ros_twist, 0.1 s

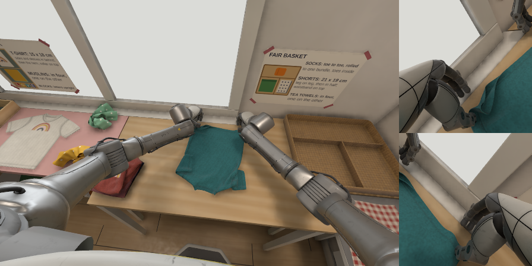R 772 -119 870, 14 4 -99, 95 28 14, 40, tips 14 23 134, 25 79 135, 7 79 135, -11 79 131. L 773 122 870, 14 -4 -99, -95 29 -15, 40, tips 14 -23 134, 24 -79 135, 7 -79 135, -11 -79 131. Base. Head 9 52. Camera 132 12 1605, 61 9 -79, 15 -99 0

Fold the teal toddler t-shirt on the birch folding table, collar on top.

right_twist: {linear: {x: 0.080, y: -0.014, z: 0.002}, angular: {x: -0.01, y: -0.13, z: -0.19}}
right_gripper: {position: 0.040}
right_thumb: {thumb_x: 0.000, thumb_y: 0.000, thumb_z: 0.000}
right_index: {index_x: 0.000, index_y: 0.000, index_z: 0.000}
right_middle: {middle_x: 0.000, middle_y: 0.000, middle_z: 0.000}
right_ring: {ring_x: 0.000, ring_y: 0.000, ring_z: 0.000}
left_twist: {linear: {x: 0.084, y: 0.014, z: 0.003}, angular: {x: -0.06, y: -0.16, z: 0.19}}
left_gripper: {position: 0.040}
left_thumb: {thumb_x: 0.000, thumb_y: 0.000, thumb_z: 0.000}
left_index: {index_x: 0.000, index_y: 0.000, index_z: 0.000}
left_middle: {middle_x: 0.000, middle_y: 0.000, middle_z: 0.000}
left_ring: {ring_x: 0.000, ring_y: 0.000, ring_z: 0.000}
cmd_vel: {linear: {x: 0.000, y: 0.000}, angular: {z: 0.00}}
head: {pan: 0.00, tilt: 0.00}
